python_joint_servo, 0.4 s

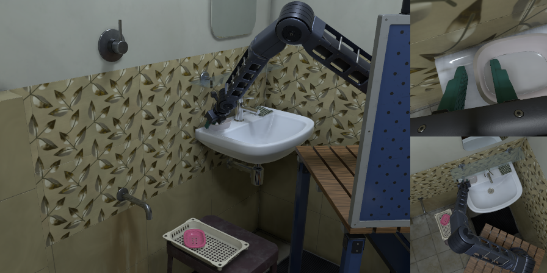R joints -94 52 -41 105 -18 0 54, 584 620 844, 61 30 -73, 58 -80 16, 32. Camera -1311 746 1501, 93 -5 -35, -5 -100 1
arm.servo_j([-1.642, 0.910, -0.712, 1.831, -0.323, -0.007, 0.944])
arm.gripper.move(0.032)

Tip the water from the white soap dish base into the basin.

arm.servo_j([-1.642, 0.909, -0.711, 1.830, -0.323, -0.006, 0.943])
arm.gripper.move(0.025)
